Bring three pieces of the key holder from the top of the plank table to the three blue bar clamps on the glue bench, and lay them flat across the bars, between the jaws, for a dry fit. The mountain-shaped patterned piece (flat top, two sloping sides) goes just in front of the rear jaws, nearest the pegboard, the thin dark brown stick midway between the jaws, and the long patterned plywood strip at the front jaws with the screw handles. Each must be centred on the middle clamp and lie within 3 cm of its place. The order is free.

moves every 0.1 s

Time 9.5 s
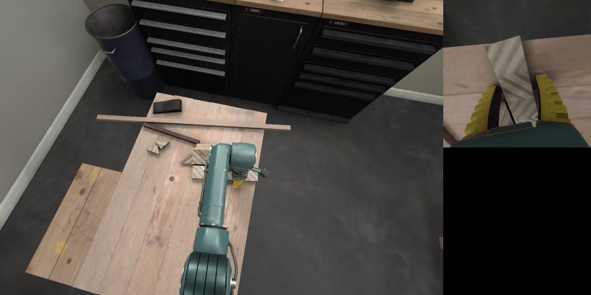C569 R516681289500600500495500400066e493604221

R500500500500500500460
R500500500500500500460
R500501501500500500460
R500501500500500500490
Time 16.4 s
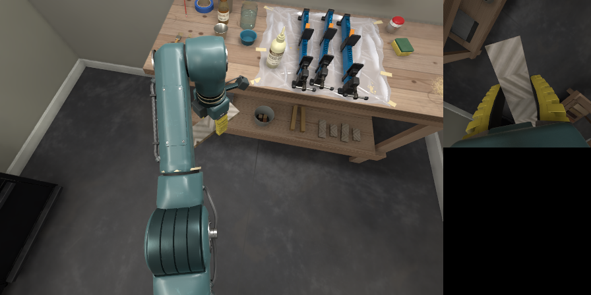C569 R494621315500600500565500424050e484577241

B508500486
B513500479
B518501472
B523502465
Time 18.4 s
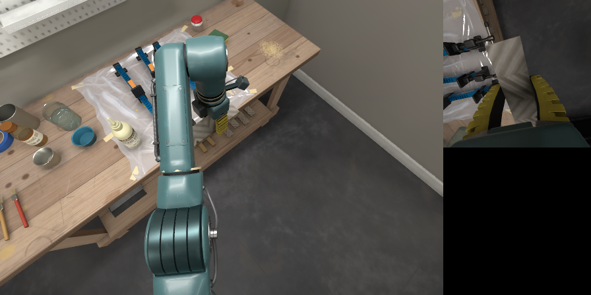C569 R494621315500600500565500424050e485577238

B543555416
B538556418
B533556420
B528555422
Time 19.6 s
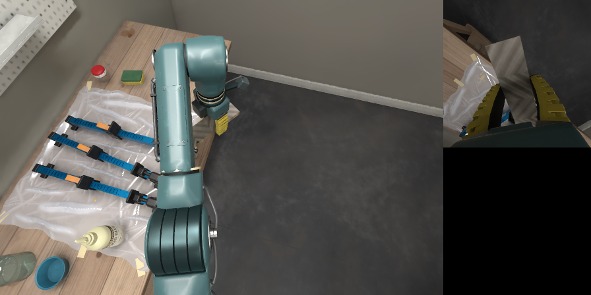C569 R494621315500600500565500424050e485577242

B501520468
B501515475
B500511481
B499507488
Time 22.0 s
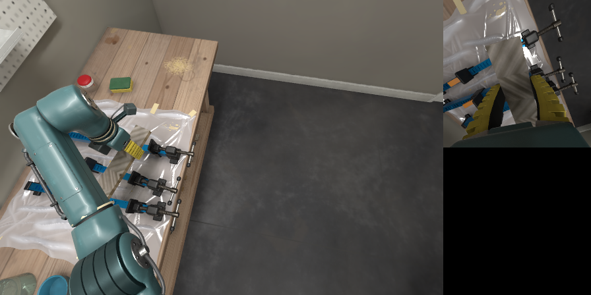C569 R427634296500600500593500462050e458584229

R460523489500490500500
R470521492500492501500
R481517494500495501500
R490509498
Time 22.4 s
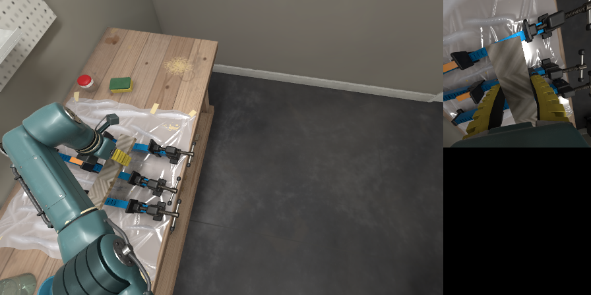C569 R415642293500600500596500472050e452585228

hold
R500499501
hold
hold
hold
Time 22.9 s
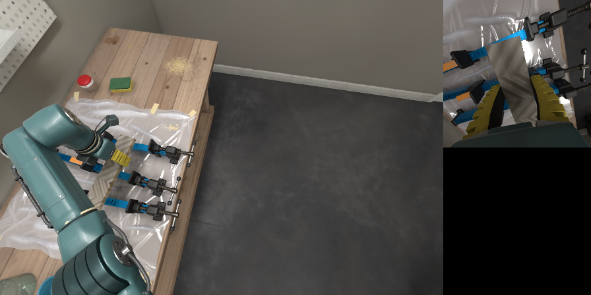C569 R415642293500600500596500472050e452586228

R502508505
R504517509500499500500
R505529507
R503536503
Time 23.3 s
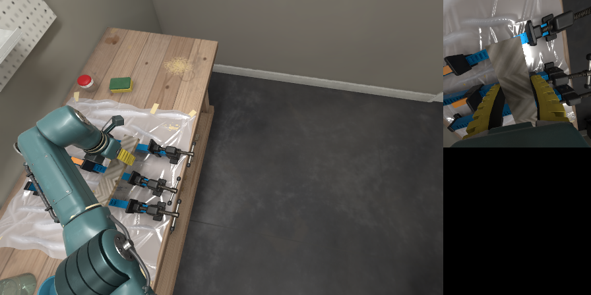C569 R416649296500600500596500472050e451587230

R503538500
R504532500
R503524499
R502518499
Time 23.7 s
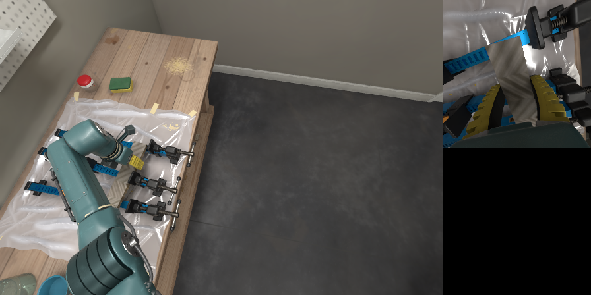C569 R418663296500600500596500472050e452591230

R500513500
R500510500
hold
hold
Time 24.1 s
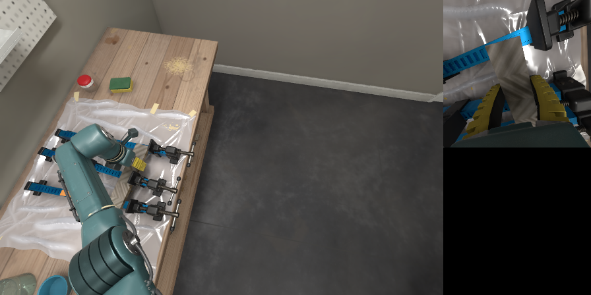C569 R418667296500600500596500472050e451592231

hold
R501501499500500500511
Re500507499
hold
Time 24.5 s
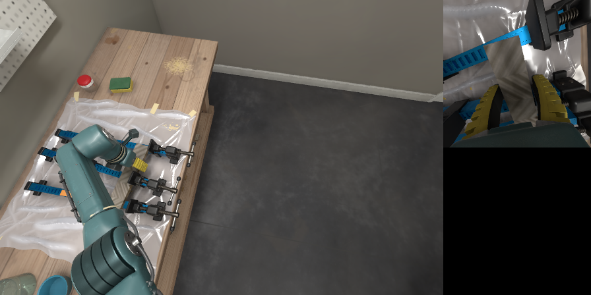C569 R418668295500600500596500472060e452593230

R499500501
R499495501
R500486500
R500475500500504500500
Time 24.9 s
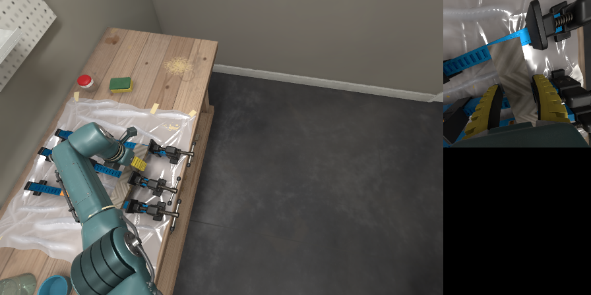C569 R418665296500600500596500472060e452593230

R500466500500510500500
R499458500500520500500
R498453498499532499500
R495452495499539499500
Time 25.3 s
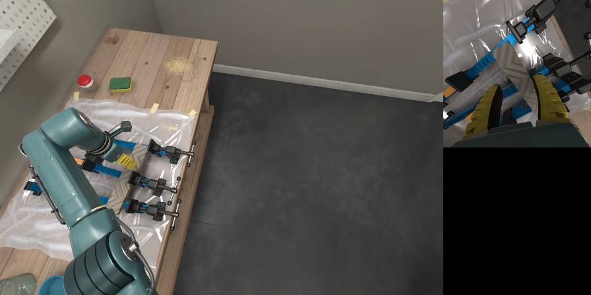C569 R417646295500600500580500440060e453589229

R492451492500542500500
R491457490500538500500
R492467491499531500500
R494479494499521500500
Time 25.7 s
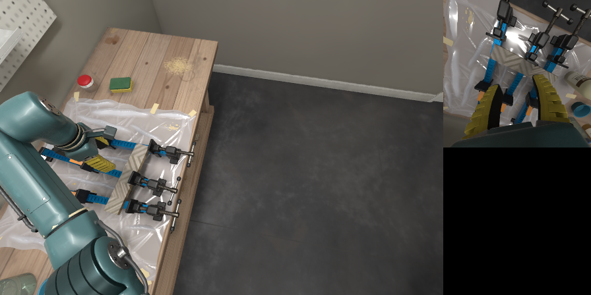C569 R414629291500600500541501409060e451584227

R497490497
hold
hold
hold
B500499502
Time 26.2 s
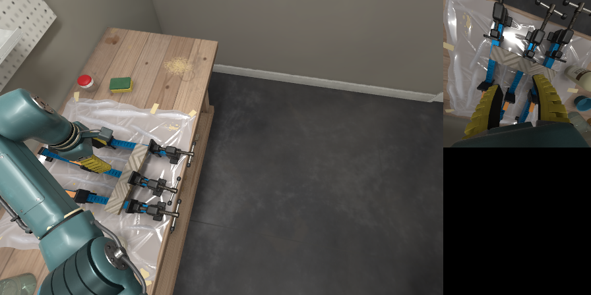C569 R413628291500600500537500407060e451583227

B500495507
B500489514
B501484522
B501478530
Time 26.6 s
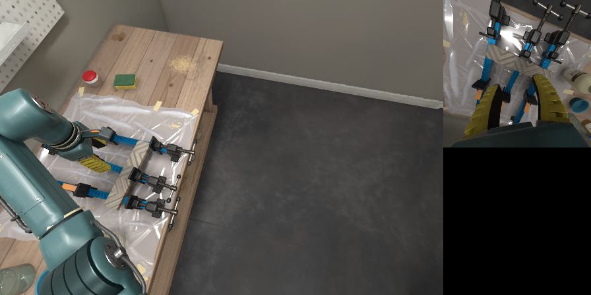C569 R413628291500600500537500407060e450583228

B500472538
R501501499 B499466545
B498461551
B496456557
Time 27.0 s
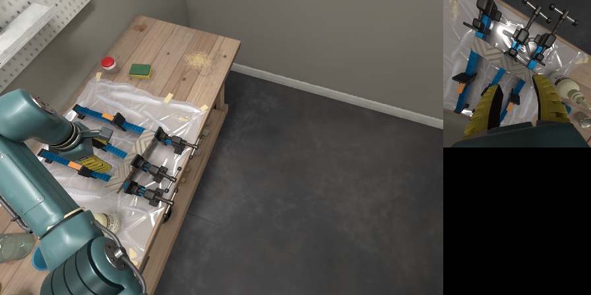C569 R413628291500600500537500407060e450583229

B493450563
B491445568
B487441572
B482438576
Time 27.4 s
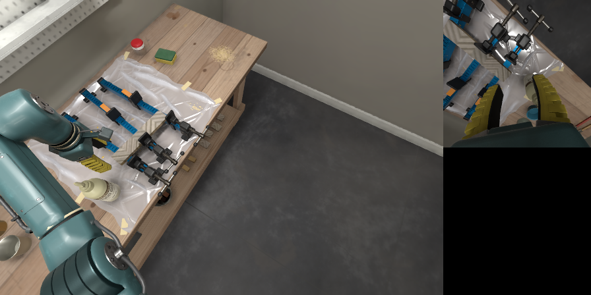C569 R413628291500600500537500407060e449583230

B478436579
B474434582
B469434583
B464435584
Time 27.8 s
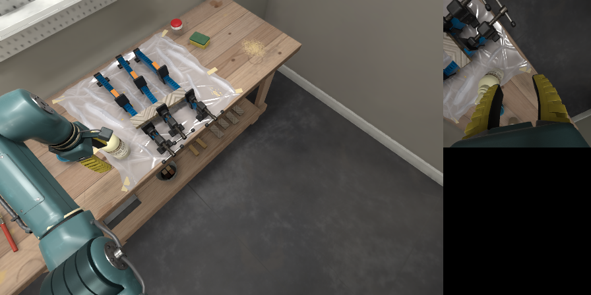C569 R414628291500600500537500407060e449583231

B460438585
B457441585
B454445583
B452450581
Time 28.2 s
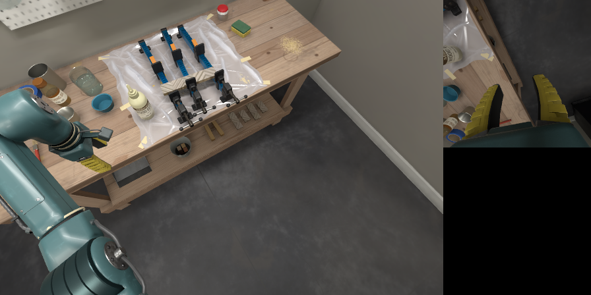C569 R414628291500600500537500407060e450583232

B452455578
B453460575
B454466571
B456472567
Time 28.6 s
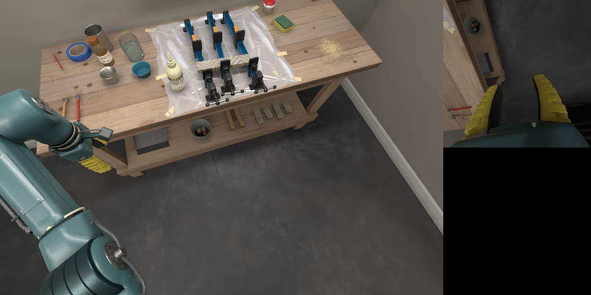C569 R414628291500600500537500407060e451583231

B459477561
B463481555
B467484549
B472488543
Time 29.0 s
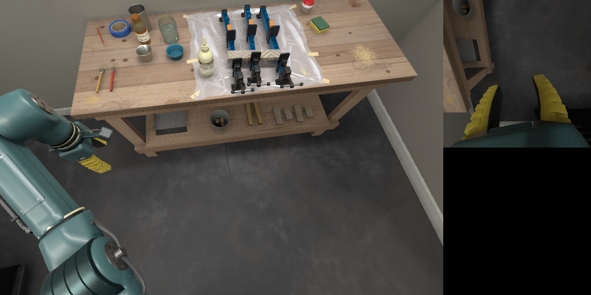C569 R414628291500600500537500407060e451583229

B477492536
B482494528
B487496520
B491498513
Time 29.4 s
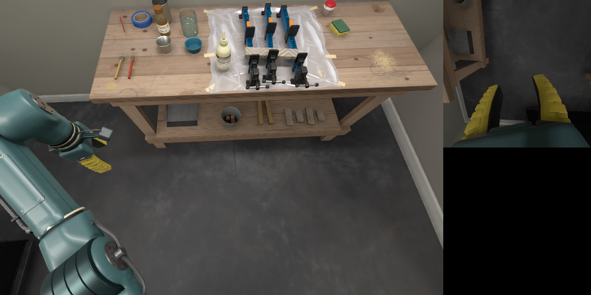C569 R414628291500600500537500407060e451583228

hold
B497499504
B494498509
B489497518
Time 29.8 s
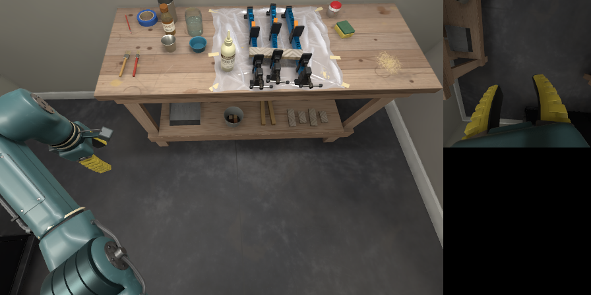C569 R414628291500600500537500407060e451583228

B483496526
B478495533
B473494539
B468494546
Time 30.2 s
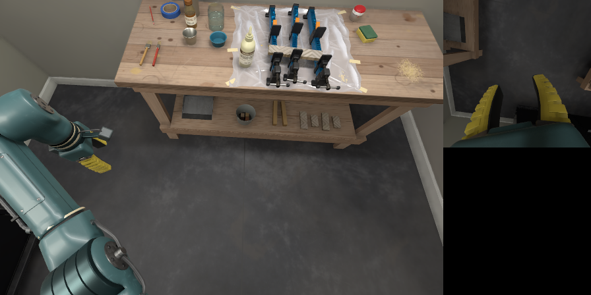C569 R414628291500600500537500407060e452583229

B463494552
B457495558
B452496563
B447498569
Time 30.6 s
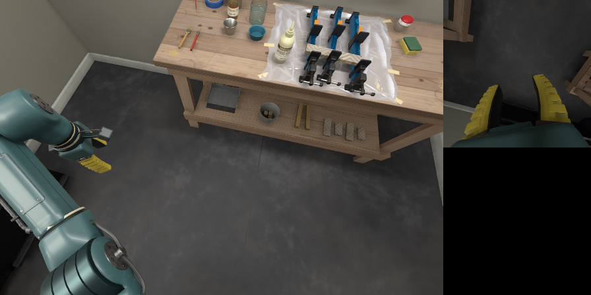C569 R413628291500600500537500407060e453583231

B443501573
B439504576
B436508579
B434512582
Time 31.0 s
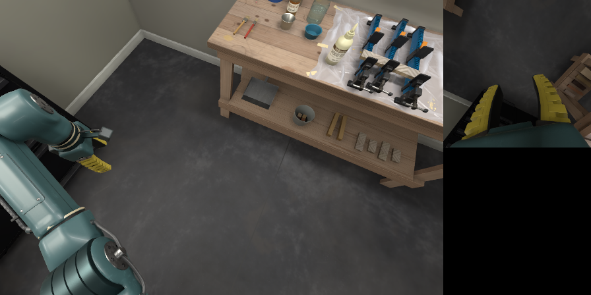C569 R413628291500600500537500407060e454583231

B433516584
B432521585
B433526586
B435530586
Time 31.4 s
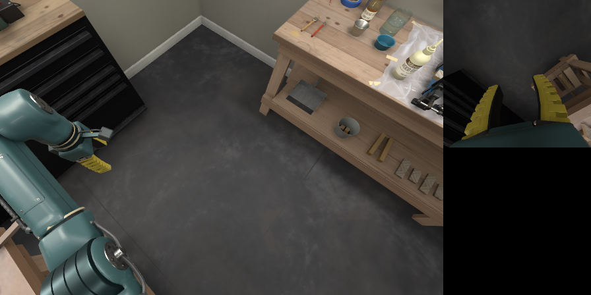C569 R413628291500600500537500407060e455583231

B439533585
B443536583
B447538581
B451539578
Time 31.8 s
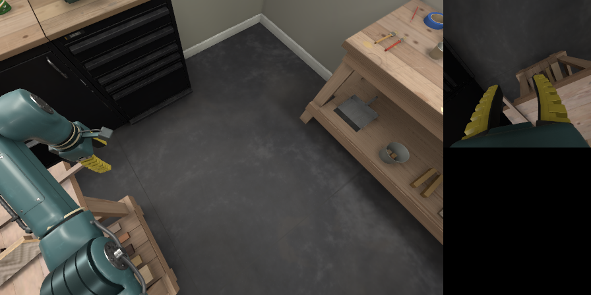C569 R413628291500600500537500407060e455583230

B457540575
B463539572
B468537567
B473535562
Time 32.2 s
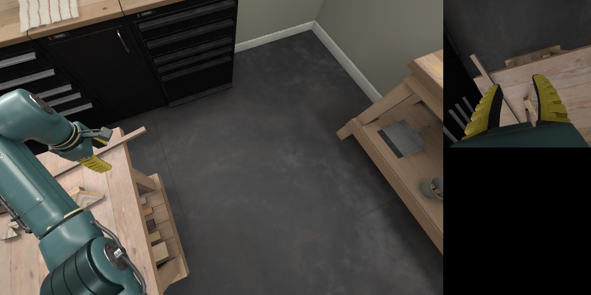C569 R413628291500600500537500407060e454583229

B477532556
B481529551
B486525544
B489521538
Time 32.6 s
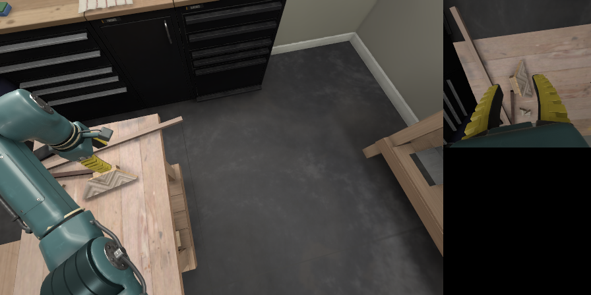C569 R413628291500600500537500407060e453583228

B491517531
B494513523
B497509515
B498505508
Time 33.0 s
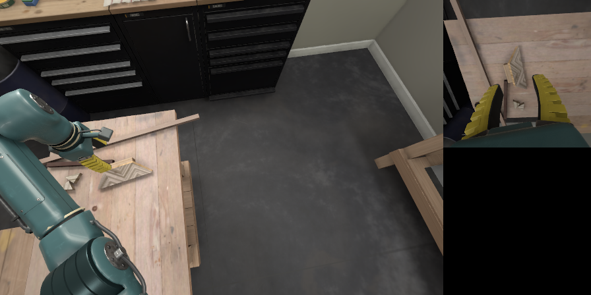C569 R413628291500600500537500407060e451583227

hold
hold
hold
hold
hold
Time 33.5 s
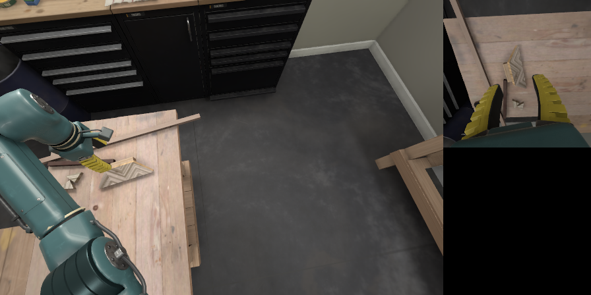C569 R414628291500600500537500407060e451583227

R502509501500500500518
R504520503500501500500
R508534504
R509542506500502500500
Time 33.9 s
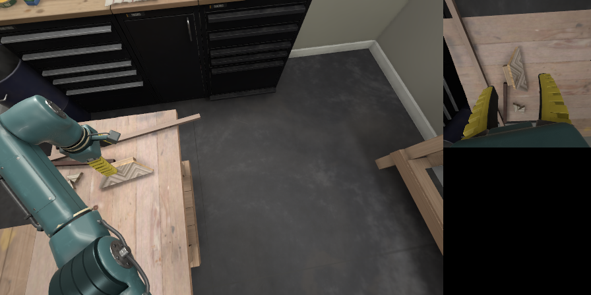C569 R415636292500600500536500407078e452586227

R509548505500502500500
R507549505500502500500
R507549504500502500500
R505546504501502501500
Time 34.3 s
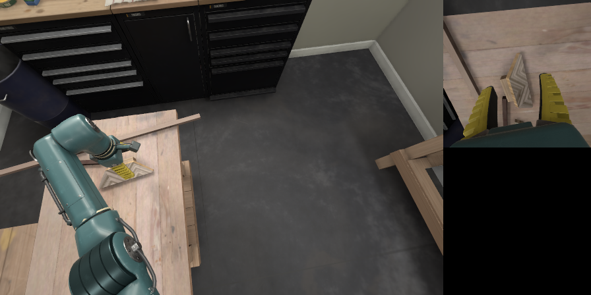C569 R419657294500600499533499406078e453592229

R503538502
R501526501501501500500
R500513501
hold
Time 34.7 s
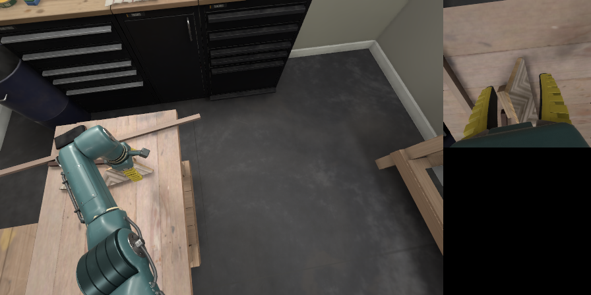C569 R420669295500600500532499405078e453595230

hold
hold
R500509501
R499519501
